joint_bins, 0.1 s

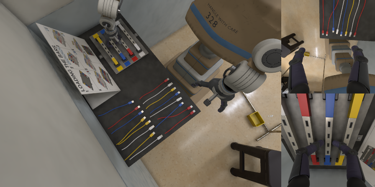R joints 105 40 -121 78 -73 10 134, 449 -405 44, -1 -8 -100, 99 -11 0, 23, tips 0 -20 146, 0 20 147. L joints 139 17 -115 102 -70 41 -98, 373 167 250, 0 0 -100, 0 -100 0, 126, tips 0 75 146, 0 -74 147. Torso joints 438. Base. Camera 675 87 860, -17 -18 -97, -75 66 0

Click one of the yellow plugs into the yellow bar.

130 128 129 129 126 129 128 48 128 128 128 128 128 128 128 128 128 128 128 128 128 255 128 128 128 128 128 128 128 128 128 128
